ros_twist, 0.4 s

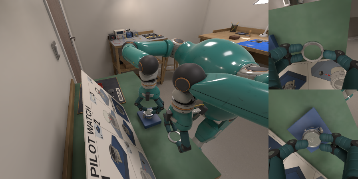R 429 68 53, -2 2 -100, -83 56 2, 21, tips 0 -18 127, 12 20 130, -12 20 130. L 423 251 92, 0 0 -100, 20 98 0, 39, tips 0 28 129, 12 -28 130, -12 -28 131. Base. Camera 622 446 479, -26 -78 -57, -93 35 -5

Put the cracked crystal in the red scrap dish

right_twist: {linear: {x: 0.001, y: 0.001, z: -0.003}, angular: {x: 0.00, y: 0.00, z: 0.00}}
right_gripper: {position: 0.020}
right_thumb: {thumb_x: 0.000, thumb_y: -0.004, thumb_z: 0.001}
right_index: {index_x: 0.000, index_y: 0.008, index_z: 0.001}
right_middle: {middle_x: 0.000, middle_y: 0.008, middle_z: 0.002}
left_twist: {linear: {x: 0.000, y: 0.000, z: 0.000}, angular: {x: 0.00, y: 0.00, z: 0.00}}
left_gripper: {position: 0.025}
left_thumb: {thumb_x: 0.000, thumb_y: 0.000, thumb_z: 0.000}
left_index: {index_x: 0.000, index_y: 0.000, index_z: 0.000}
left_middle: {middle_x: 0.000, middle_y: 0.000, middle_z: 0.000}
cmd_vel: {linear: {x: 0.000, y: 0.000}, angular: {z: 0.000}}
